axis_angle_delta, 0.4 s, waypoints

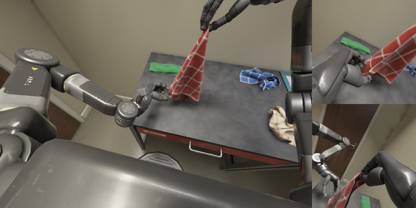R 453 -37 1238, -19 52 -83, 3 85 53, 0, tips 14 38 125, 17 50 125, 4 50 127, -13 47 122, -28 49 109. L 387 42 982, 40 -79 -45, -89 -45 0, 30, tips 15 -24 125, 21 -69 125, 4 -69 126, -13 -69 122, -28 -72 109. Base. Head 14 58. Camera 67 16 1410, 50 13 -86, 24 -97 0

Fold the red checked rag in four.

right position: 0.7 -0.1 0.3; rotation: 0.04 0.24 -0.97 0.5; thumb: 0.4 2.3 -0.9; index: 0.2 -1.3 -0.5; middle: 0.1 -0.9 -0.5; ring: 0.0 0.1 0.0; little: 0.0 0.1 0.0
left position: 0.1 0.3 0.0; gripper: 3.0; thumb: 0.0 0.0 0.0; index: 0.0 0.0 0.0; middle: 0.0 0.1 0.0; ring: 0.0 -0.1 0.1; little: 0.0 0.0 0.0
base: 0.0 0.0 0.0
